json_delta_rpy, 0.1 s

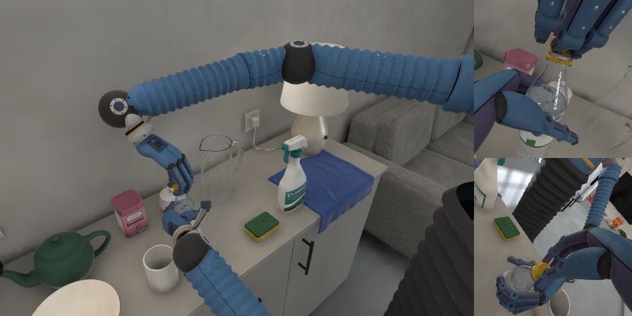R 820 -145 1043, -8 -6 -100, -92 40 5, 27, tips 15 22 145, 24 65 142, 6 63 142, -10 58 137. L 792 -181 926, -21 -88 -42, -97 23 1, 43, tips 14 -5 147, 23 -61 142, 6 -66 142, -11 -78 138. Camera 600 461 1562, 8 -82 -57, -100 -9 -1

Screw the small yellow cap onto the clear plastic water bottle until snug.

{"right": {"rotation": {"roll": -0.3, "pitch": 0.1, "yaw": -4.0}, "grip": 0.10, "thumb": {"thumb_x": 0.0, "thumb_y": 6.0, "thumb_z": -0.9}, "index": {"index_x": -0.6, "index_y": -2.5, "index_z": -1.0}, "middle": {"middle_x": 0.0, "middle_y": -1.3, "middle_z": -0.8}}, "left": {"grip": 0.24}}
